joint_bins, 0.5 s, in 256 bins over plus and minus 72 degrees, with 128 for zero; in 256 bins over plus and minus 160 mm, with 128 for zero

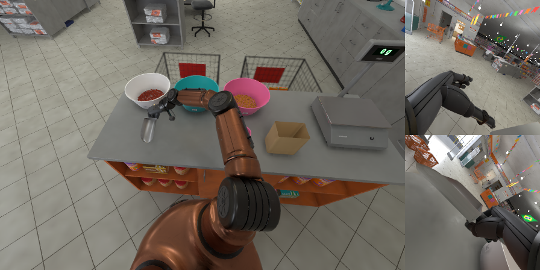R joints 40 77 46 60 -19 33 -80, 655 -205 92, 20 16 -97, 57 79 25, 0, tips 27 53 93, 16 35 55, 5 34 56, -9 32 51. L joints 33 17 -11 120 121 48 -78, 499 396 346, 72 -63 -28, -64 -77 8, 81, tips 13 10 103, 18 -89 104, 3 -89 105, -11 -90 102. Torso joints 272. Camera 36 -46 770, 44 -37 -82, -64 -77 0

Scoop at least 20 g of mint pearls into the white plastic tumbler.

147 94 118 172 140 75 157 0 128 128 128 131 128 130 127 126 125 129 127 128 128 128 128 128 128 128 128 255 128 128 128 128 128 128 128 128 128 128 128 128 128
